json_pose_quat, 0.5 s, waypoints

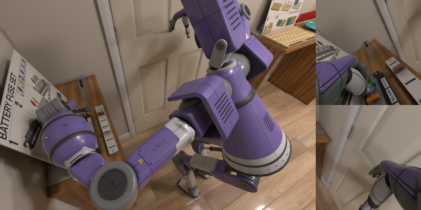R 435 -213 222, 0 0 -100, 100 0 0, 96, tips 15 -12 123, 21 106 124, 4 106 125, -13 107 122. L 506 424 47, 7 -4 -100, -92 39 -8, 3, tips 14 -38 124, 24 -56 125, 5 -56 125, -11 -43 56. Base. Camera -11 514 588, 42 -51 -75, -77 -63 0
{"right": {"position": [0.435, -0.213, 0.222], "rotation": [0.000, 0.707, 0.707, 0.001], "gripper": 0.096, "thumb": [0.015, -0.012, 0.123], "index": [0.021, 0.106, 0.124], "middle": [0.004, 0.106, 0.125], "ring": [-0.013, 0.107, 0.122]}, "left": {"position": [0.506, 0.424, 0.047], "rotation": [0.019, -0.551, 0.834, -0.035], "gripper": 0.003, "thumb": [0.014, -0.038, 0.124], "index": [0.024, -0.056, 0.125], "middle": [0.005, -0.056, 0.125], "ring": [-0.011, -0.043, 0.056]}, "base": [0.000, 0.000, 0.000]}

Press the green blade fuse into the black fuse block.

{"right": {"position": [0.436, -0.212, 0.222]}, "left": {"position": [0.507, 0.424, 0.065], "rotation": [0.014, -0.550, 0.834, -0.032], "gripper": 0.009, "thumb": [0.014, -0.035, 0.124], "index": [0.024, -0.059, 0.126], "middle": [0.005, -0.060, 0.125]}}
